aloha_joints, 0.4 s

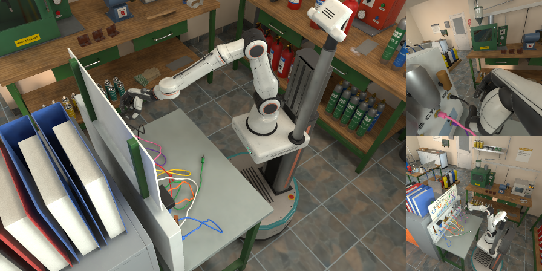R joints 14 12 112 -82 20 140, 735 -205 241, 66 15 -74, 22 -97 0, 11, tips 24 44 155, 25 90 157, 9 62 105, -14 57 94, -31 56 84. Torso joints 540. Base. Camera 831 953 1409, -26 -58 -77, -92 39 1
[0.249, 0.217, 1.946, -1.424, 0.351, 2.446, 0.08, 0.024, 0.044, 0.155, 0.025, 0.090, 0.157, 0.009, 0.062, 0.105, -0.014, 0.057, 0.094, -0.031, 0.056, 0.084, 0.540, 0.000, 0.000, 0.000]

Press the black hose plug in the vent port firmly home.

[0.268, 0.359, 1.786, -1.354, 0.340, 2.366, 0.08, 0.024, 0.044, 0.155, 0.024, 0.091, 0.157, 0.009, 0.062, 0.105, -0.014, 0.057, 0.094, -0.030, 0.056, 0.084, 0.540, 0.000, 0.000, 0.000]
